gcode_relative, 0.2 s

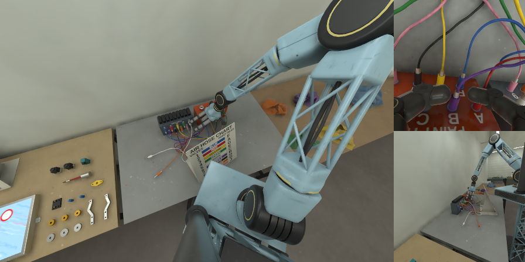R 478 352 89, 0 26 -96, -79 59 16, 22, tips 0 -24 158, 30 122 159, 0 21 160, -30 125 157. Camera -1 229 866, 42 19 -89, 40 -92 0

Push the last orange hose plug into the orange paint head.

G91 G1 X-9.1 Y-8.6 Z25.6 A-4.4 B3.5 C-2.1 S22.6
M100 (index) 0.0 0.2 -1.1
